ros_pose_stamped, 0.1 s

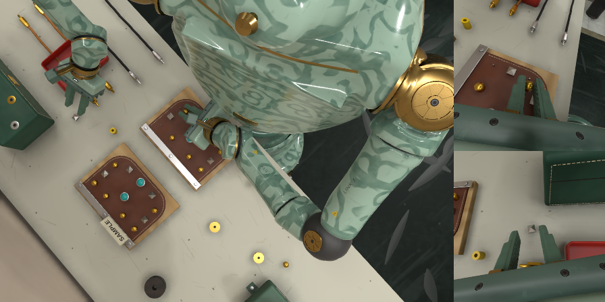R 279 -424 53, 67 -12 -73, -18 -98 0, 30. L 167 -156 56, -15 -75 -64, -98 20 0, 14. Base. Camera 309 36 1125, -9 -5 -99, -44 90 -1
right_pose: {position: {x: 0.2787, y: -0.4243, z: 0.0534}, orientation: {x: 0.927, y: -0.083, z: 0.366, w: 0.031}}
right_gripper: {position: 0.0303}
left_pose: {position: {x: 0.1665, y: -0.1563, z: 0.0556}, orientation: {x: 0.572, y: -0.703, z: 0.268, w: 0.327}}
left_gripper: {position: 0.0135}
base: {forward: 0.0000, left: 0.0000, turn_left: 0.000}

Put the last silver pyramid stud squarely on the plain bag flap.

right_pose: {position: {x: 0.2788, y: -0.4296, z: 0.0505}, orientation: {x: 0.926, y: -0.088, z: 0.365, w: 0.034}}
left_pose: {position: {x: 0.1661, y: -0.1569, z: 0.0556}, orientation: {x: 0.572, y: -0.703, z: 0.269, w: 0.327}}
left_gripper: {position: 0.0000}
base: {forward: 0.0001, left: 0.0000, turn_left: 0.000}
